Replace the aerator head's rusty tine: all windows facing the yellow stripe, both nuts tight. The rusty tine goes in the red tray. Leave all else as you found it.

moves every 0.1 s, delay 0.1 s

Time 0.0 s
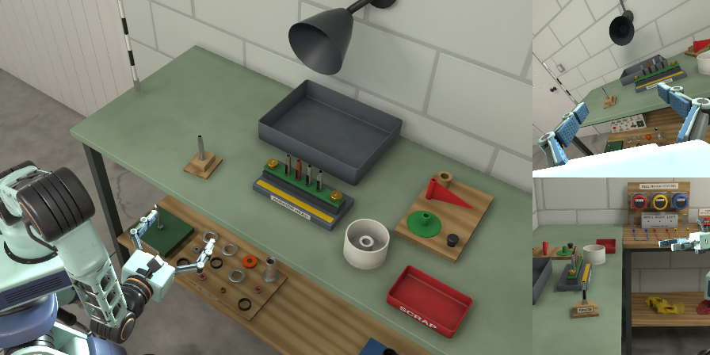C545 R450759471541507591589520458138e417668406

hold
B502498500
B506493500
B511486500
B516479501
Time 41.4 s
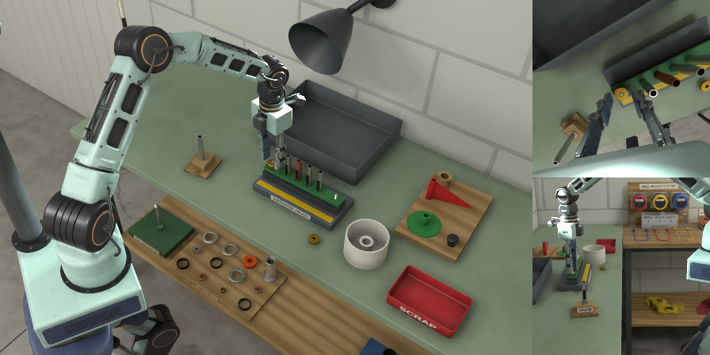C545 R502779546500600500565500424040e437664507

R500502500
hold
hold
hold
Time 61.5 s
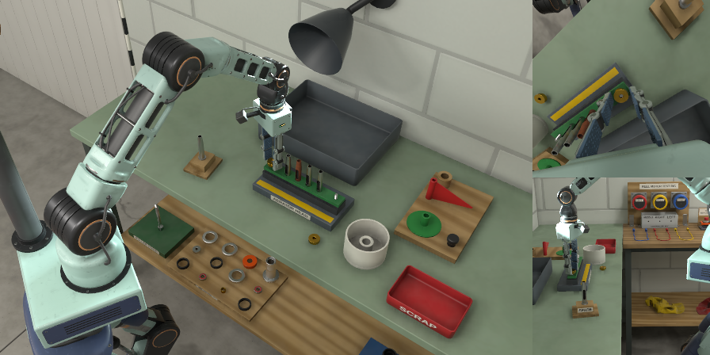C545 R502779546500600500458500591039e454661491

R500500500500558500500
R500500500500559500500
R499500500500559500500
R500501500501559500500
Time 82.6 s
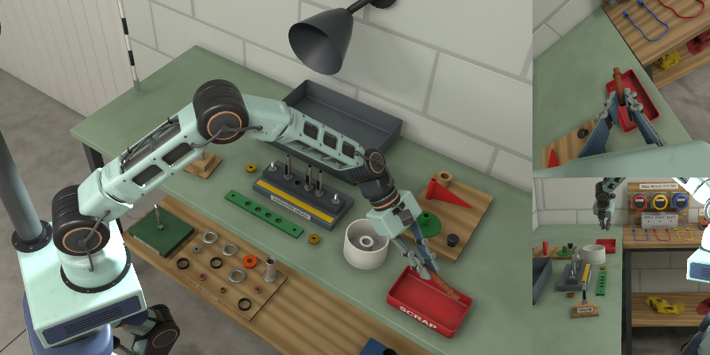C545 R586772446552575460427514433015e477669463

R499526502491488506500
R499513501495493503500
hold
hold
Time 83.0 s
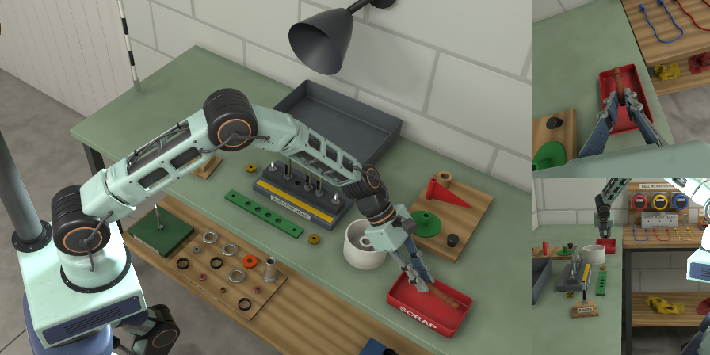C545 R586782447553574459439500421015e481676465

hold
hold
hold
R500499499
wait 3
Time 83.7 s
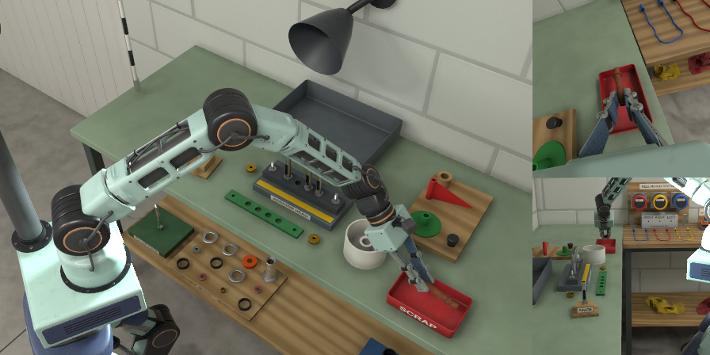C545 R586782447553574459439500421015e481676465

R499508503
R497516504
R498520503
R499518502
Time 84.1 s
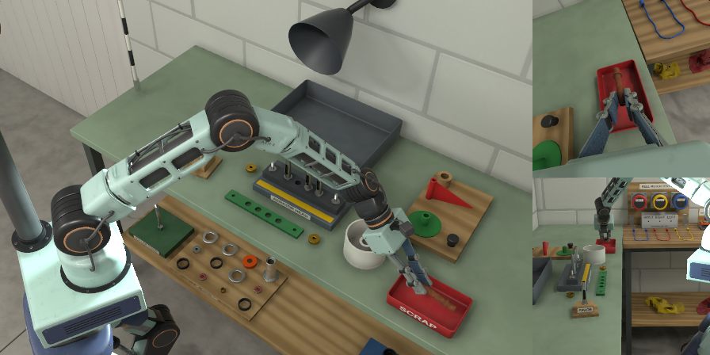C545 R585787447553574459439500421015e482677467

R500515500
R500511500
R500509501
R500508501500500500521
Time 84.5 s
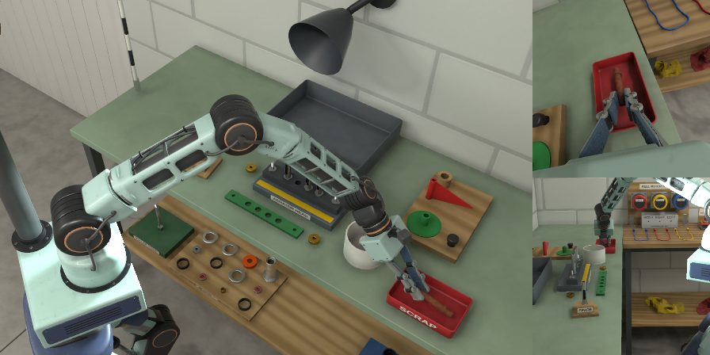C545 R585793448553574459439500421015e483682469

R499505500
hold
hold
R500500500
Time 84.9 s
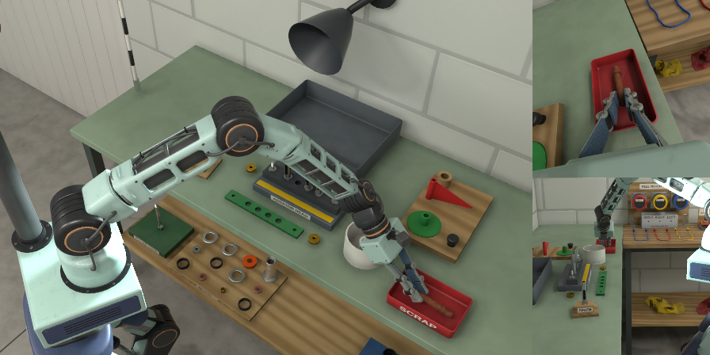C545 R585794448553574459439500421018e484683470

hold
hold
hold
hold
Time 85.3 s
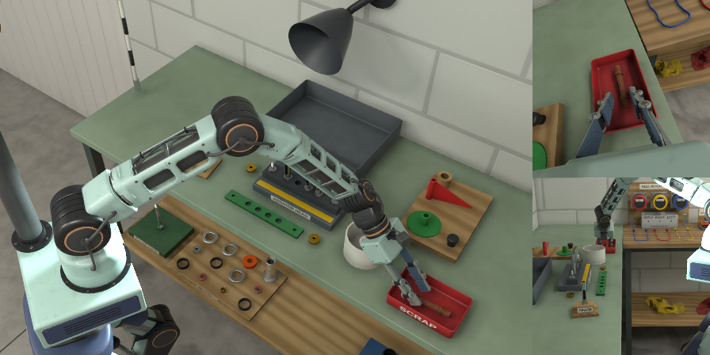C545 R585794448553574459439500421036e484683469

hold
R498489501
R497475503501501500500
R495462504503503500500
R495456504505505500500
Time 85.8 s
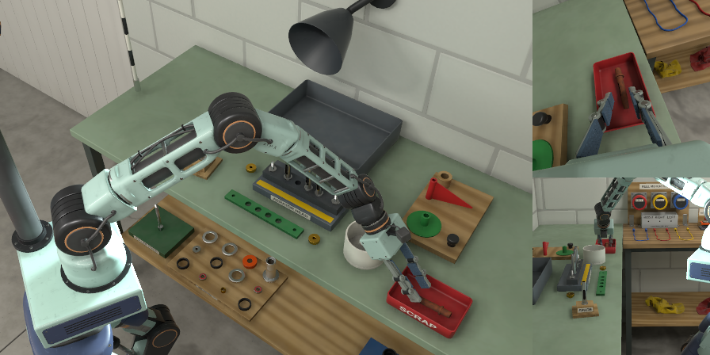C545 R584789448553574459438501421036e482679469

R494449504508509499500
R491447506511512499500
R482453515513514499500
R472464524513515500500
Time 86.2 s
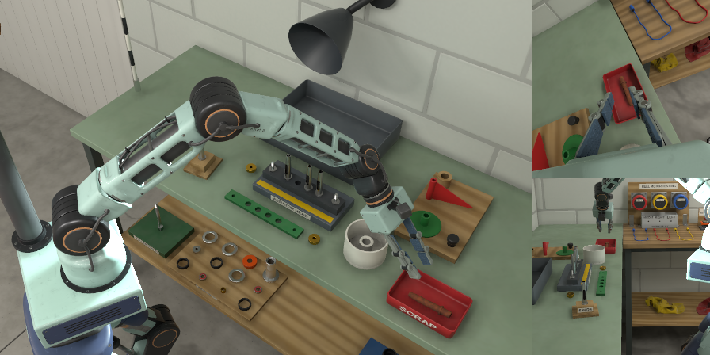C545 R581768451549578462429510430036e475666462

R464479532512515500500
R459493535511514500500
R457500537510513500500
R457501537510513500500
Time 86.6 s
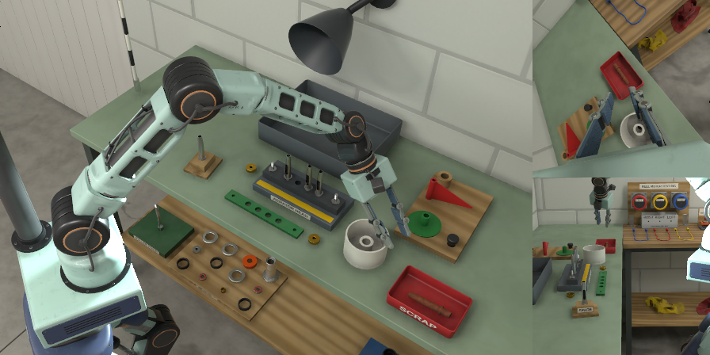C545 R566758464543584467416523450036e465655463

R456501538510513501500
R457501537509513501500
R457502537509513501500
R456502538509514502500
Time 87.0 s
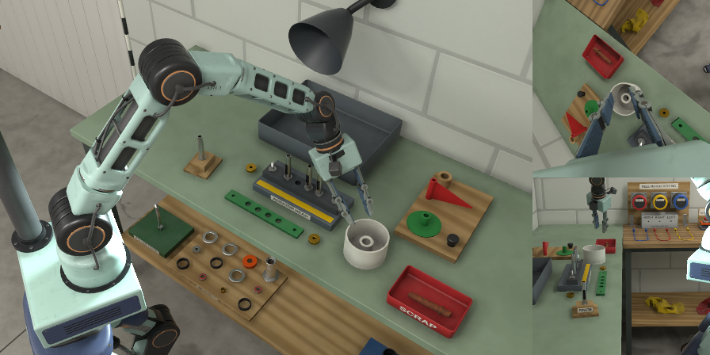C545 R547758480537588472409529471036e455649467

R456501538509514502500
R457501538509514502500
R457501537508514502500
R457500537508514502500
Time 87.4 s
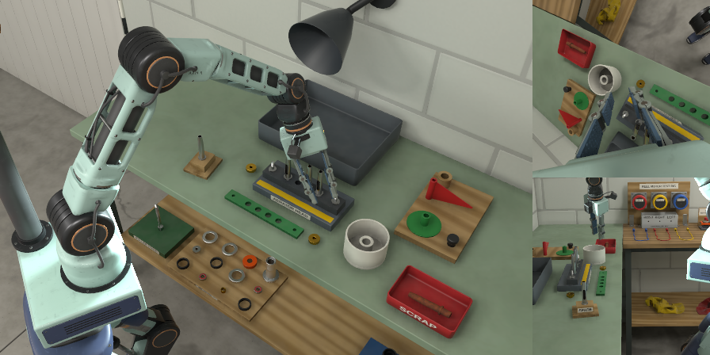C545 R528758497531592477405530495036e448645471

R456501537508514503500
R457500537507514503500
R456501537507514503500
R456501537507514503500
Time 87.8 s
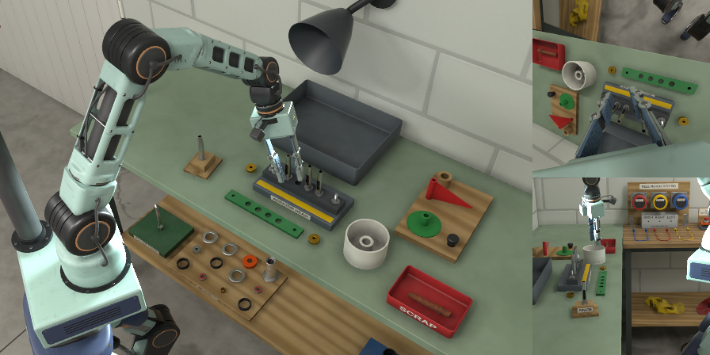C545 R509758513524595482406527519036e441644474

R456501537507514503500
R457500538507514503500
R457500537506515503500
R457501536506515503500
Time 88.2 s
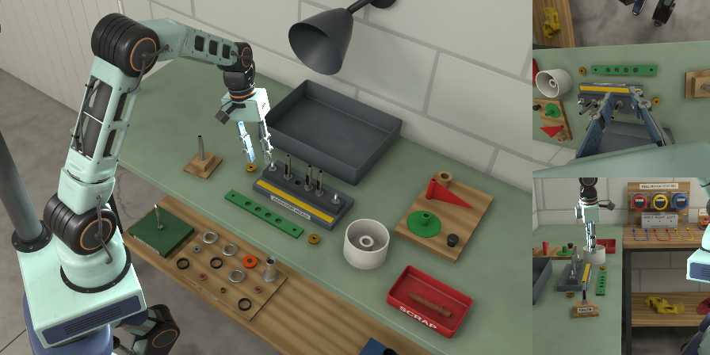C545 R490758529517598487411521541036e436643478

R457501537506514504500
R457500537506514504500
R456501537505515504500
R457501536505515504500
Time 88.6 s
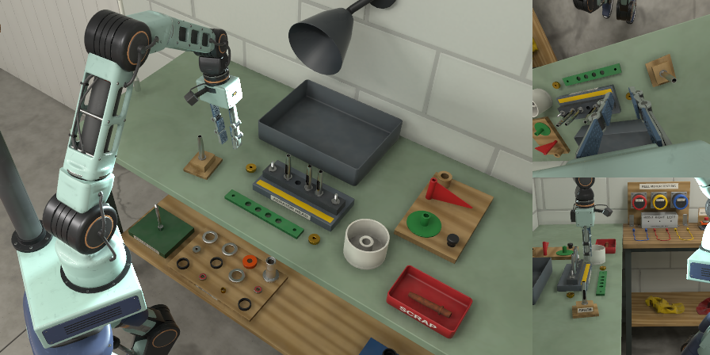C545 R471759546510599492422513562036e432644484

R459503535505515505500
R464507531505514505500
R478513519504512504500
R490517508503509503500
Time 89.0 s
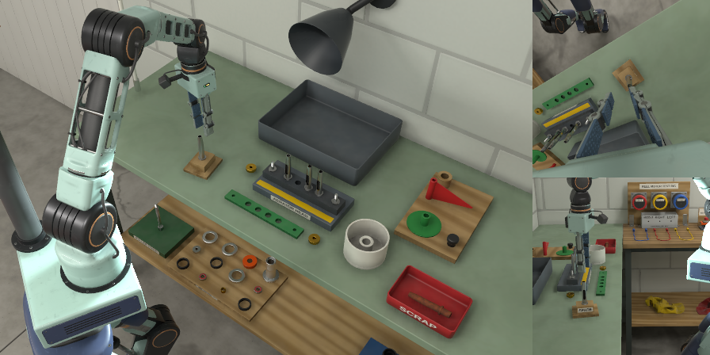C545 R454760561503600498438504578036e428647491

R498512502502505502500
hold
hold
hold
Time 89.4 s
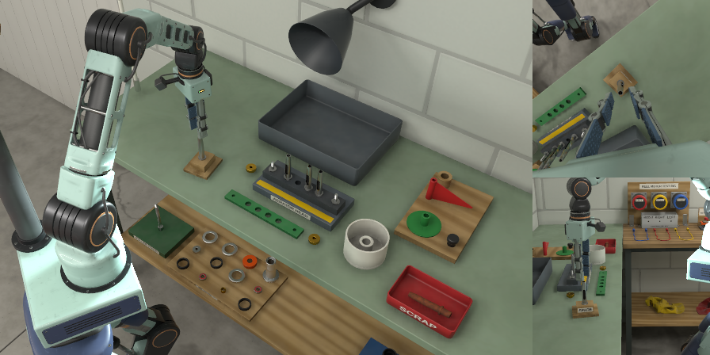C545 R451765563500600500445500583036e429649493

hold
R502508499
R503518499
R502527500
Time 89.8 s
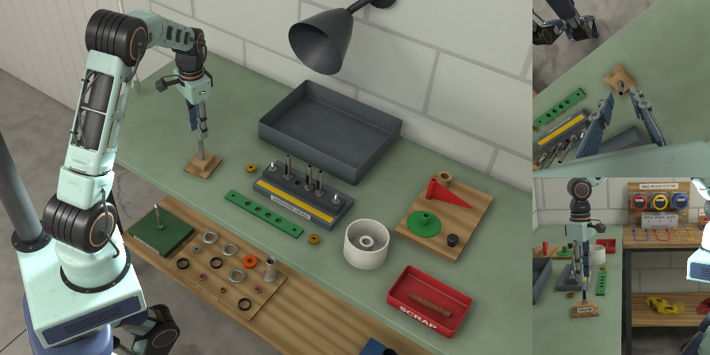C545 R452767563500600500445500583036e429649493

R501530500500501500500
R500527500
R500521500
R500515500
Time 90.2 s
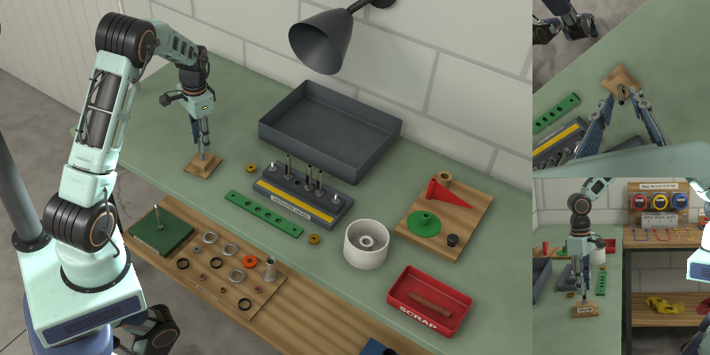C545 R452779563500600500445500584036e432654498

R500512500
R500507500
hold
hold
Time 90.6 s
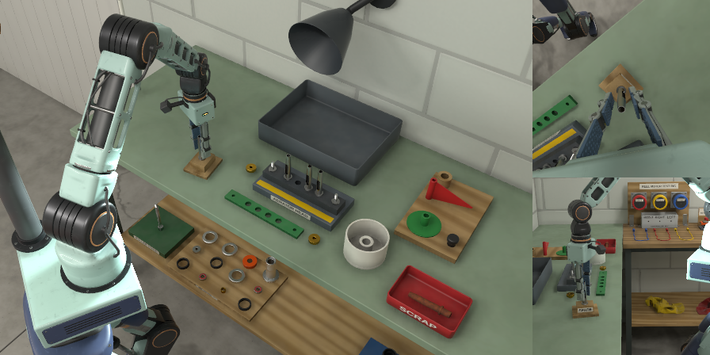C545 R452783563500600500445500584036e432656500

R500499500500500500473
hold
hold
hold
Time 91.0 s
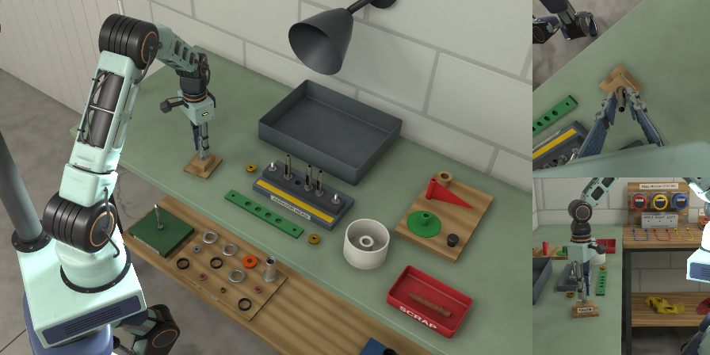C545 R452783563500600500445500584017e432656500

hold
hold
hold
R500500500500500500504
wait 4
R500490500
R500479500
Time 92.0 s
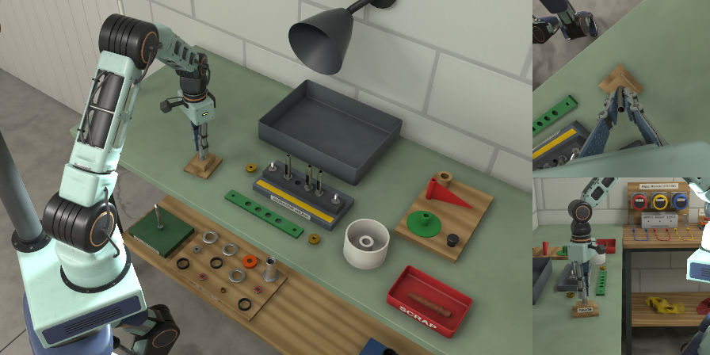C545 R452783563500600500445500584015e432656500

R500470500500496500500
R500465500500491500500
R501455500500485500500
R503448498500479500500
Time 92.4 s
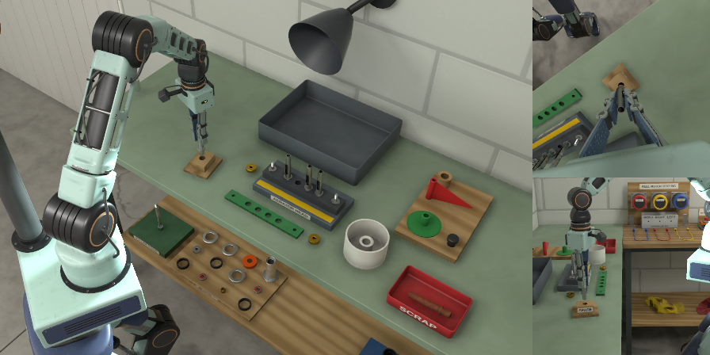C545 R452771563500600500440500580015e431651495

R513448494500473500500
R527457488499471500500
R541474483499472500500
R550489479500474500500
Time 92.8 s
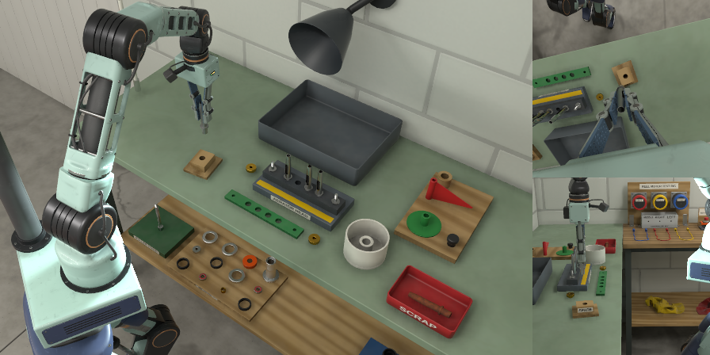C545 R458750560500600500415500552015e431645485

R554499477500475500500
R555502476500476500500
R555502476500476499500
R554502476500477499500
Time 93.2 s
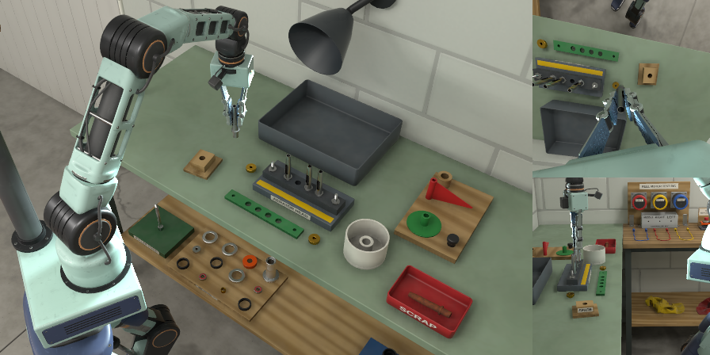C545 R481748550499600501401499516015e441646479

R554501476500477499500
R554502477500477499500
R552505477500477499500
R549510479500478499500
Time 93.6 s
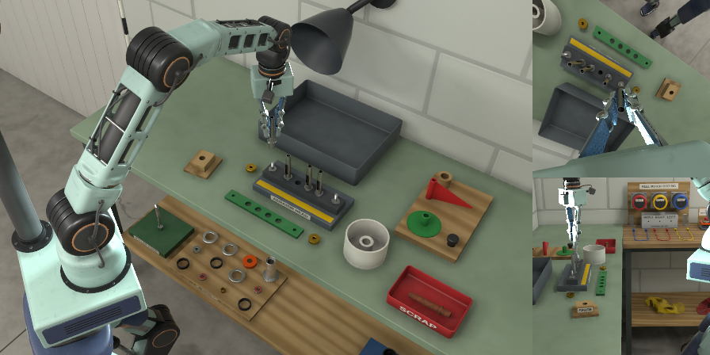C545 R504748540499600501402499481015e452650475

R533523485500485499500
R516535493500493499500
R504538499
R501535500
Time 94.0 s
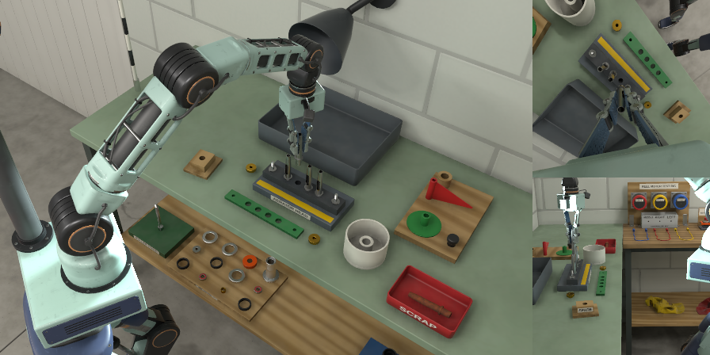C545 R519758533499600501409500459015e463657474

R500528500500500500500
R499521500e508508500
R499510500
hold
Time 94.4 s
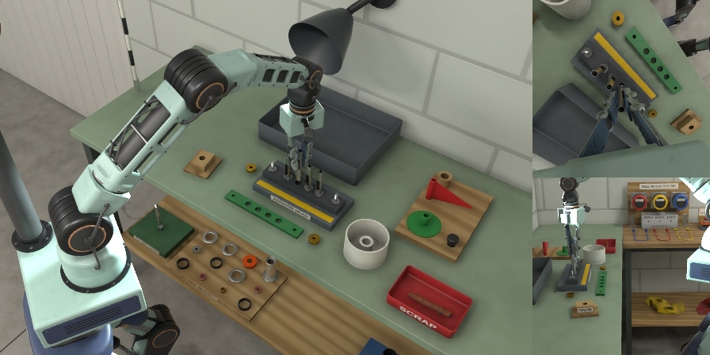C545 R519771533499600500409500459015e466662476

R500499500
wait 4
R500500500
R499501500
R499503501
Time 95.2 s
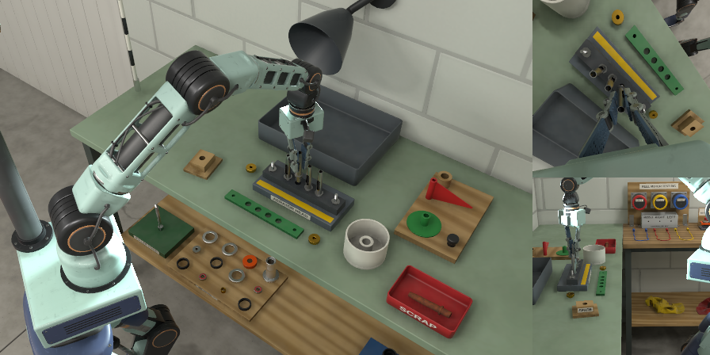C545 R519771533500600500409500459015e467662476

R500505501
R500505500
R500505499
R500505500
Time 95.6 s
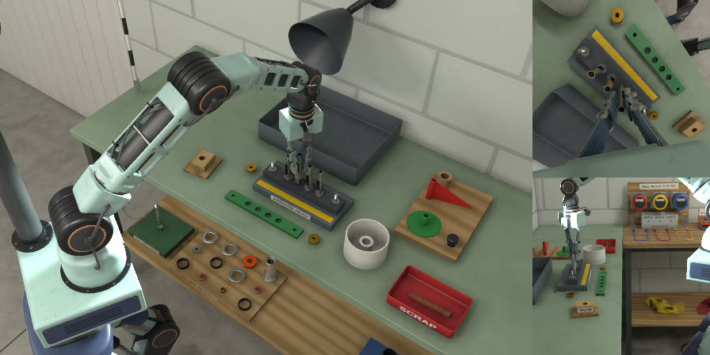C545 R519773533499600500409500459015e467663476

R500505500
R500505500
R500505500
R500506500
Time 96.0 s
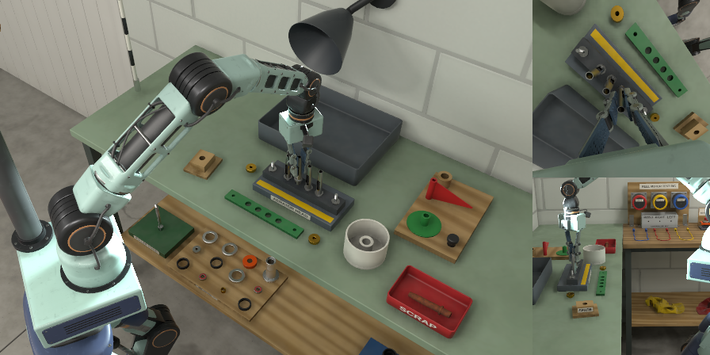C545 R519776533500600500409500459015e468664477

R500506500
R500505500
R500505500
R500505500
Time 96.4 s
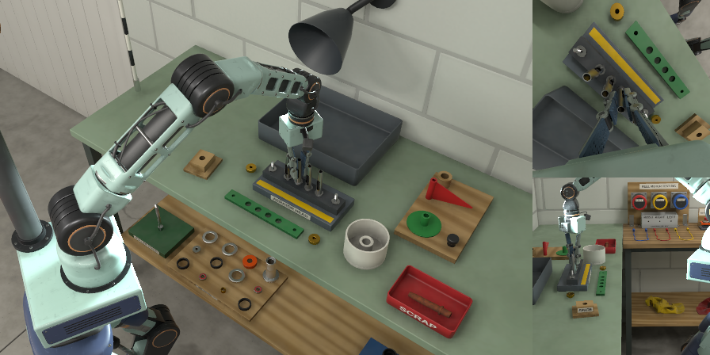C545 R519778533499600500409500459015e469665477

R500505500
R500505500
R500500500
hold
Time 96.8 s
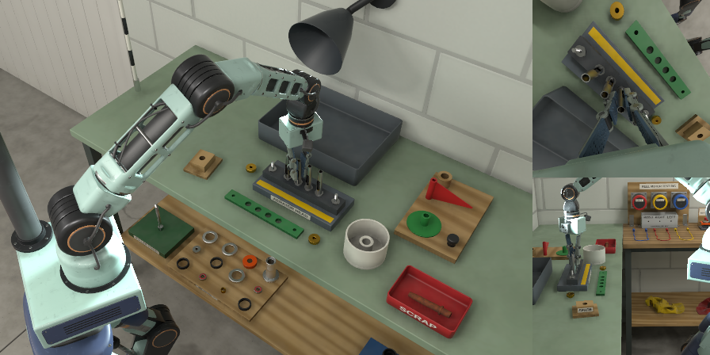C545 R519779533500600500409500459015e469666477

hold
hold
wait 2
R500500500500500500515
hold
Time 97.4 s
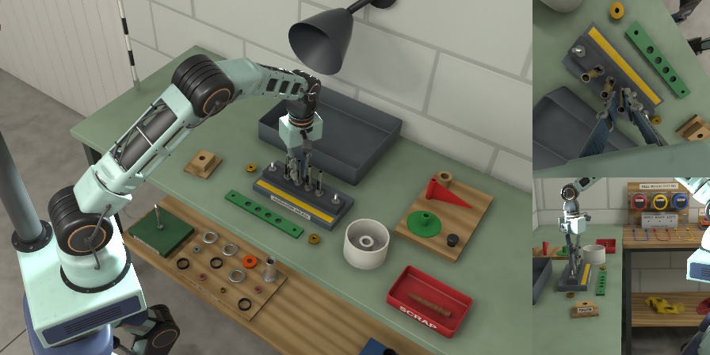C545 R519779533500600500409500459015e469665477

hold
hold
hold
R499490500
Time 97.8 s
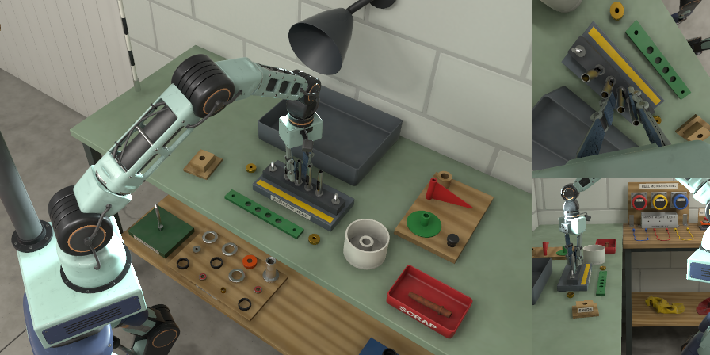C545 R519779533500600500409500459030e469665477

R499478500
R500466500
R500460499500499500520
R492462494500496500500
